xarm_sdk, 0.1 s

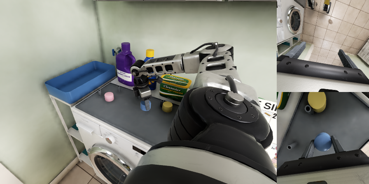R 291 -580 66, -13 -13 -98, -68 74 -1, 53. L 379 140 451, 0 0 -100, 0 100 0, 110. Base. Head -63 34. Camera 80 -79 512, 37 -74 -56, -89 -45 0
right.set_servo_cartesian([291.0, -579.8, 65.6, -179.7, -10.8, -137.5])
right.set_gripper_position(411)
left.set_servo_cartesian([379.1, 140.2, 450.7, -180.0, 0.1, -180.0])
left.set_gripper_position(850)
base.move(0.0, 0.0, 0.0)
head.move(-63.1, 34.4)

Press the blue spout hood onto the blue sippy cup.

right.set_servo_cartesian([244.5, -598.8, 84.6, -179.7, -10.8, -136.0])
right.set_gripper_position(307)
left.set_servo_cartesian([378.8, 139.9, 450.8, -180.0, 0.1, -180.0])
